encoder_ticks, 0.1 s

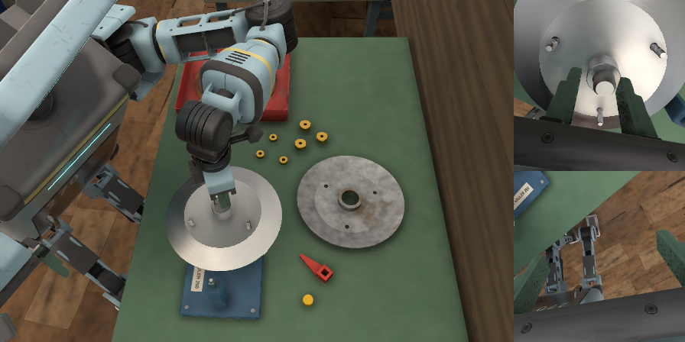R joints 20 136 45 115 -37 91 -131, 355 -248 355, 0 0 -100, 0 -100 0, 110. L joints 131 31 -84 117 -77 96 133, 412 96 175, 1 0 -100, 72 -69 0, 37. Torso joints 355. Base. Camera 712 -210 882, -31 45 -84, 87 49 -6
2281,3598,2558,3358,1622,3084,558,110,3539,2405,1096,3384,1171,3142,3566,37,355,0,0,2048

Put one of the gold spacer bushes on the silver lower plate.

2280,3599,2559,3357,1622,3084,558,110,3540,2503,1125,3407,1189,3178,3419,37,355,0,0,2048
